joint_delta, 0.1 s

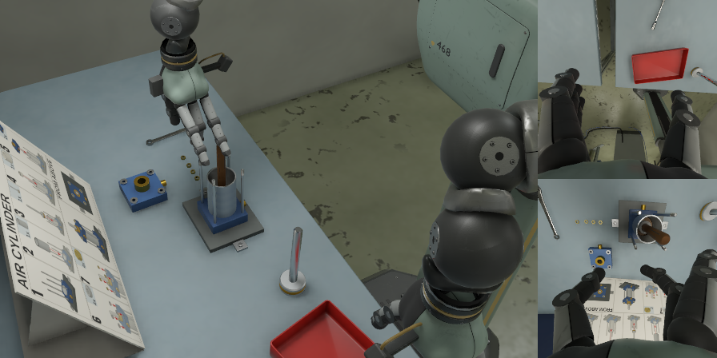R joints 119 34 -120 96 -73 24 51, 565 -213 225, 0 4 -100, -13 99 4, 52, tips 0 -42 145, 23 98 133, 0 27 147, -23 102 129. L joints -33 139 32 91 -77 39 -148, 536 401 341, 0 0 -100, 0 -100 0, 126, tips 0 76 145, 23 -74 147, 0 -74 147, -23 -74 147. Torso joints 816. Base. Camera 866 606 996, -35 -60 -72, -88 47 4

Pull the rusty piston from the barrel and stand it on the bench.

R525492505564518511564487t500510500i500504496m500495500r500500500 B500500500
